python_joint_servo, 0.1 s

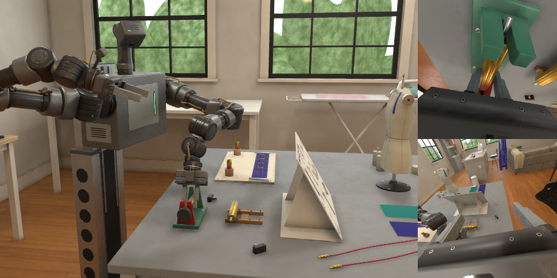R joints 69 114 -35 142 -35 7 -58, 396 -403 1189, 87 37 -32, 39 -92 2, 110. L joints 77 -7 -93 93 -63 -23 -73, 424 -171 778, 12 -43 -89, 96 27 0, 27. Torso joints 643. Camera 1074 -1392 1326, -42 88 -22, 91 42 -1
right.servo_j([1.206, 1.993, -0.602, 2.481, -0.606, 0.117, -1.011])
right.gripper.move(0.110)
left.servo_j([1.342, -0.121, -1.626, 1.626, -1.102, -0.409, -1.266])
left.gripper.move(0.027)
torso.move(0.643)

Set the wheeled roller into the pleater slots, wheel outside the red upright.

right.servo_j([1.208, 1.994, -0.606, 2.482, -0.604, 0.117, -1.012])
left.servo_j([1.316, -0.115, -1.645, 1.612, -1.071, -0.425, -1.298])
left.gripper.move(0.017)
